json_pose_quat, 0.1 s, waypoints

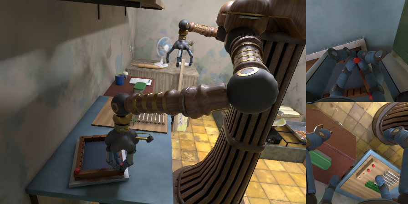R 372 -411 298, 0 0 -100, 0 100 0, 157, tips 0 -89 179, 89 0 179, 0 88 179, -88 0 179. L 480 562 69, 0 0 -100, -81 59 0, 12, tips 0 15 179, 15 0 178, 0 -17 179, -16 0 179. Base. Camera 262 1150 665, 17 -89 -43, -97 -22 8
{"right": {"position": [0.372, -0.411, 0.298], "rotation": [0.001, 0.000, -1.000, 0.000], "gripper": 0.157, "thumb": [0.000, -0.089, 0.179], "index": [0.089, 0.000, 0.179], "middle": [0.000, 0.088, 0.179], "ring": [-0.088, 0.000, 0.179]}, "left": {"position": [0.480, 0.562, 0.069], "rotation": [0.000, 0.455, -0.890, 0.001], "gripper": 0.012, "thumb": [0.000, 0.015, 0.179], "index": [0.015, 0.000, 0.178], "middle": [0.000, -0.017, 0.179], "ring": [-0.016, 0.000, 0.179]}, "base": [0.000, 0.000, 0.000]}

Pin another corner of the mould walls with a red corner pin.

{"right": {"position": [0.372, -0.412, 0.297], "rotation": [0.000, 0.000, -1.000, -0.001], "gripper": 0.158, "thumb": [0.000, -0.089, 0.180]}, "left": {"position": [0.480, 0.562, 0.067], "rotation": [0.000, 0.457, -0.889, -0.001], "gripper": 0.000, "thumb": [0.000, 0.006, 0.174], "index": [0.005, 0.000, 0.172], "middle": [-0.001, -0.004, 0.173], "ring": [-0.003, 0.000, 0.172]}}
